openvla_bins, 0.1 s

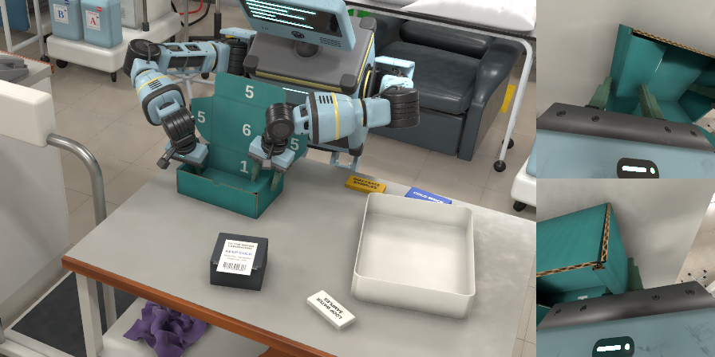R -210 -14 2000, 12 61 78, -90 -27 35, 9. L -10 8 1888, -19 72 67, -89 -42 20, 47. Base. Camera 1114, 5 -83 -55

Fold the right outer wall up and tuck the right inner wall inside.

128 128 128 128 128 128 17 129 133 131 129 139 116 86 128 128 128
